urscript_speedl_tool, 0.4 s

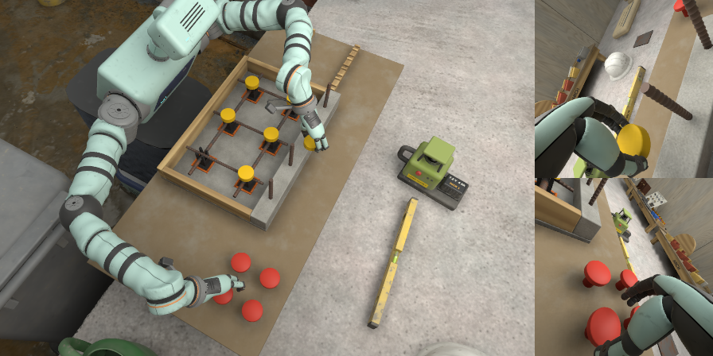R -110 943 196, 0 100 0, 96 0 28, 68, tips 13 -1 105, 18 80 106, 3 80 106. L 126 888 589, 7 99 13, -61 -6 79, 40, tips 13 -11 105, 18 -64 105, 4 -63 105. Base. Camera 1217, 0 88 47, 100 0 0

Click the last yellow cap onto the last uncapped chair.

speedl(in_tool([0.000, 0.000, 0.000, 0.00, 0.00, 0.00]), a=5) # right
rq_move(38) # right
set_thumb([0.000, 0.000, 0.000]) # right
set_index([0.000, 0.000, 0.000]) # right
set_middle([0.000, 0.000, 0.000]) # right
speedl(in_tool([0.102, 0.179, -0.096, -0.10, 0.06, 0.12]), a=5) # left
rq_move(177) # left
set_thumb([0.001, -0.009, -0.002]) # left
set_index([0.001, 0.004, -0.001]) # left
set_middle([-0.001, 0.004, -0.002]) # left
set_base([0.000, 0.000, 0.000])
